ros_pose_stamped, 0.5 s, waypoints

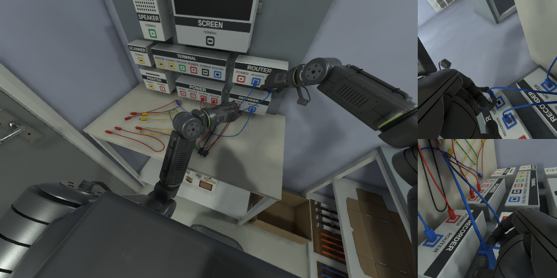R 693 -30 1061, 63 2 -77, -2 100 1, 4, tips 16 27 91, 15 50 92, 6 38 53, -8 36 47, -19 35 43. L 543 98 1054, 98 6 -17, -6 100 0, 10, tips 14 -23 90, 14 -56 91, 6 -36 62, -8 -33 55, -18 -33 50. Base. Head 21 52. Camera 125 26 1395, 57 22 -79, 35 -94 0
right_pose: {position: {x: 0.6933, y: -0.0295, z: 1.0612}, orientation: {x: -0.011, y: 0.942, z: 0.008, w: 0.336}}
right_gripper: {position: 0.0041}
right_thumb: {thumb_x: 0.0155, thumb_y: 0.0271, thumb_z: 0.0912}
right_index: {index_x: 0.0152, index_y: 0.0498, index_z: 0.0918}
right_middle: {middle_x: 0.0057, middle_y: 0.0378, middle_z: 0.0526}
right_ring: {ring_x: -0.0084, ring_y: 0.0357, ring_z: 0.0468}
right_little: {little_x: -0.0188, little_y: 0.0353, little_z: 0.0426}
left_pose: {position: {x: 0.5426, y: 0.0978, z: 1.0544}, orientation: {x: -0.021, y: 0.765, z: 0.020, w: 0.643}}
left_gripper: {position: 0.0101}
left_thumb: {thumb_x: 0.0139, thumb_y: -0.0233, thumb_z: 0.0904}
left_index: {index_x: 0.0144, index_y: -0.0558, index_z: 0.0915}
left_middle: {middle_x: 0.0056, middle_y: -0.0364, middle_z: 0.0621}
left_ring: {ring_x: -0.0079, ring_y: -0.0334, ring_z: 0.0555}
left_little: {little_x: -0.0179, little_y: -0.0327, little_z: 0.0497}
base: {forward: 0.0000, left: 0.0000, turn_left: 0.000}
head: {pan: 0.358, tilt: 0.908}

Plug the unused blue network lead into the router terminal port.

right_pose: {position: {x: 0.6985, y: -0.0292, z: 1.0592}, orientation: {x: -0.016, y: 0.944, z: 0.010, w: 0.329}}
right_gripper: {position: 0.0000}
right_thumb: {thumb_x: 0.0184, thumb_y: 0.0534, thumb_z: 0.0718}
right_index: {index_x: 0.0212, index_y: 0.0255, index_z: 0.0715}
right_middle: {middle_x: 0.0057, middle_y: 0.0376, middle_z: 0.0529}
right_ring: {ring_x: -0.0088, ring_y: 0.0349, ring_z: 0.0471}
right_little: {little_x: -0.0184, little_y: 0.0345, little_z: 0.0426}
left_pose: {position: {x: 0.5420, y: 0.0976, z: 1.0547}, orientation: {x: -0.023, y: 0.767, z: 0.019, w: 0.641}}
left_gripper: {position: 0.0105}
left_thumb: {thumb_x: 0.0138, thumb_y: -0.0233, thumb_z: 0.0904}
left_index: {index_x: 0.0143, index_y: -0.0556, index_z: 0.0915}
left_middle: {middle_x: 0.0056, middle_y: -0.0364, middle_z: 0.0622}
left_ring: {ring_x: -0.0080, ring_y: -0.0333, ring_z: 0.0555}
left_little: {little_x: -0.0173, little_y: -0.0328, little_z: 0.0490}
base: {forward: -0.0002, left: -0.0009, turn_left: -0.001}
head: {pan: 0.349, tilt: 0.908}
